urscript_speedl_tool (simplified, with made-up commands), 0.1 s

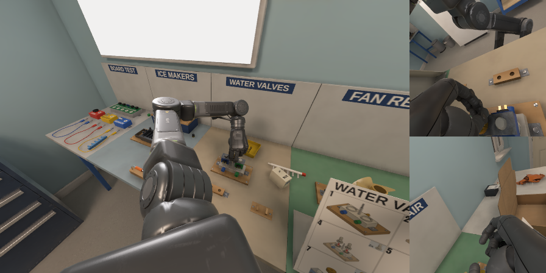R 553 245 146, 27 57 77, 94 0 -33, 19, tips 17 23 106, 17 71 108, 6 43 74, -10 40 66, -21 39 59. L 114 479 445, 0 100 -1, 5 1 100, 0, tips 28 -50 117, 22 -56 123, 7 -59 123, -10 -43 56, -22 -42 51. Base. Head 72 38. Camera 579, -2 62 78, 100 3 0

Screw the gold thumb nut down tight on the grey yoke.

right: speedl(in_tool([0.000, 0.002, 0.004, 0.00, 0.00, 0.00]), a=5)
right: rq_move(203)
right: set_thumb([0.000, 0.000, 0.000])
right: set_index([0.000, 0.000, 0.000])
right: set_middle([0.000, 0.000, 0.000])
right: set_ring([0.000, 0.000, 0.000])
right: set_little([0.000, 0.000, 0.000])
left: speedl(in_tool([-0.001, 0.006, -0.003, -0.02, 0.02, 0.11]), a=5)
left: rq_move(255)
left: set_thumb([0.000, 0.000, 0.000])
left: set_index([0.000, 0.000, 0.000])
left: set_middle([0.000, 0.000, 0.000])
left: set_ring([0.000, 0.000, 0.000])
left: set_little([0.000, 0.000, 0.000])
set_base([0.000, 0.000, 0.00])
set_head([0.00, 0.00])
